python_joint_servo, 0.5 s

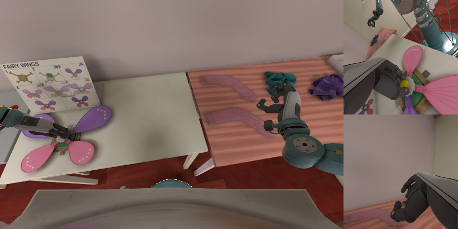R joints 42 83 -80 137 -42 -75 153, 468 -345 196, 79 20 -57, 55 -64 54, 17, tips 17 25 106, 17 70 108, 6 44 74. L joints 9 65 -4 77 104 -84 -102, 370 483 47, 0 0 -100, -8 100 0, 17, tips 15 -30 124, 24 -62 125, 7 -62 124. Torso joints 229. Base. Head 0 60. Camera 168 0 574, 50 0 -87, 0 -100 0
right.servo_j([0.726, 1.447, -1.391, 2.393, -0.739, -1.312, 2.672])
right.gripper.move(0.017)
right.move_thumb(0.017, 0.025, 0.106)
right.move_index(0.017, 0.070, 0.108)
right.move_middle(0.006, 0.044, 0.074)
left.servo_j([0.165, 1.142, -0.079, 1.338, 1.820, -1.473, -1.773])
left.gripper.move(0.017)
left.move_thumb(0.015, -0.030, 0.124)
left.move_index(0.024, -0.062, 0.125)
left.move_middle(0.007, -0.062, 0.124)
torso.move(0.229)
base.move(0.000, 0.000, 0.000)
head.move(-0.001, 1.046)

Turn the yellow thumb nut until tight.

right.servo_j([0.726, 1.447, -1.391, 2.393, -0.740, -1.311, 2.674])
right.move_thumb(0.017, 0.024, 0.106)
left.servo_j([0.478, 1.071, -0.307, 1.216, 1.659, -1.769, -2.118])
left.gripper.move(0.002)
left.move_thumb(0.015, -0.040, 0.122)
left.move_index(0.023, -0.057, 0.123)
left.move_middle(0.006, -0.058, 0.123)
head.move(-0.003, 1.045)
